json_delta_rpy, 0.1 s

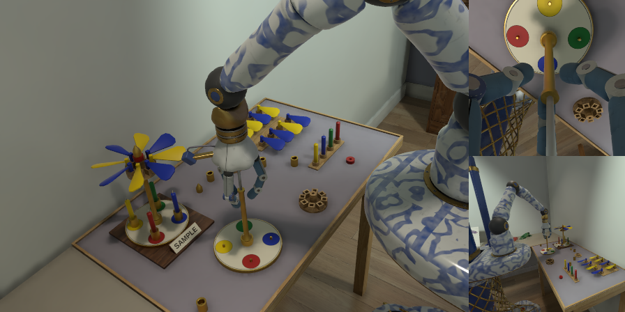R 401 281 162, 0 0 -100, 41 -91 0, 28, tips 0 -22 147, 19 11 146, -19 11 147. Base. Camera -123 721 761, 62 -52 -59, -69 -71 -10

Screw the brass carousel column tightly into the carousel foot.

{"arm": {"position": {"x": -0.2, "y": -0.2, "z": 0.6}, "rotation": {"roll": 0.0, "pitch": -0.1, "yaw": 12.4}}}
